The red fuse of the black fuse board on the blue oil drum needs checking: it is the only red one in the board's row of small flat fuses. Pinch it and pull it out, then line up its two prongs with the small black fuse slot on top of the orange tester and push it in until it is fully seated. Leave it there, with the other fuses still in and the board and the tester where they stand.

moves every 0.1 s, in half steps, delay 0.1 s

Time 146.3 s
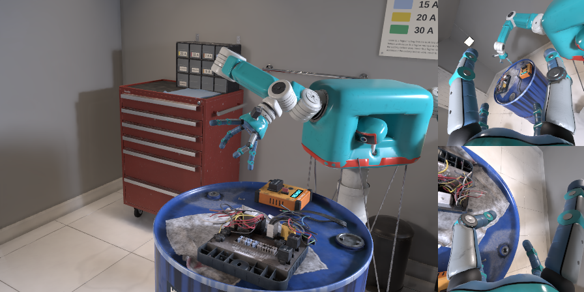C518 R510586506433567467456500590066t500460623i597500608m500540623r405500610e507536584 L676550522402509515514496599126t500573623i573500623m500427623r427500623e749595564

hold
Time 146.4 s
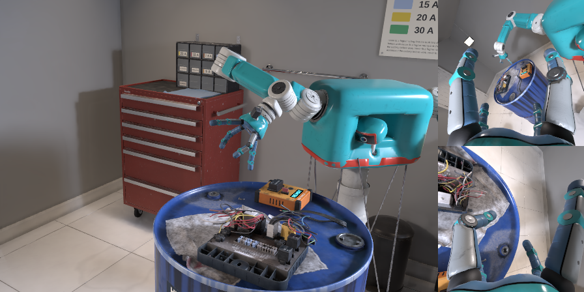C518 R510586506433567467456500590066t500460623i597500608m500540623r405500610e507536584 L676550522402509515514496599126t500573623i573500623m500427623r427500623e749595564

hold
hold
hold
hold
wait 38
done
